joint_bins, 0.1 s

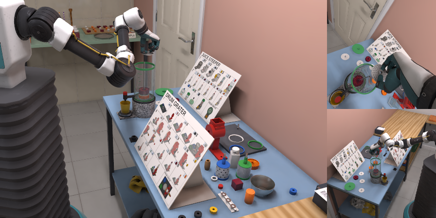R joints 19 50 112 26 -98 48, 460 -486 337, 0 0 -100, 77 -64 0, 7, tips 17 28 106, 19 56 108, 6 44 67, -10 42 60, -22 41 54. Torso joints 424. Base. Camera -1086 -775 822, 89 12 -45, 15 -99 4

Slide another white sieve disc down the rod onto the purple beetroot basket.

126 123 129 123 128 128 11 128 128 128 128 128 128 128 128 128 128 128 128 128 128 128 128 128 128 128
